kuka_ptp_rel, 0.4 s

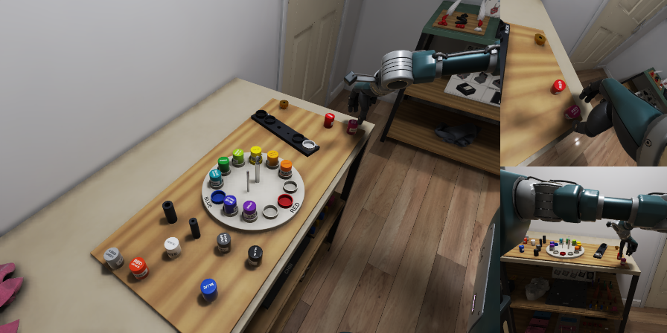R joints 82 98 -100 114 45 -63 83, 406 -513 81, 0 0 -100, 62 -78 0, 48, tips 15 15 124, 24 79 126, 6 79 125, -10 41 66, -22 39 59. Torso joints 692. Base. Camera 233 289 609, 42 -57 -71, -82 -58 -1

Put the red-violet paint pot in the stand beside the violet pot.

PTP_REL {A1 -0.85, A2 -0.54, A3 -0.84, A4 -0.63, A5 -1.04, A6 1.21, A7 1.23}
GRIP(48.6)
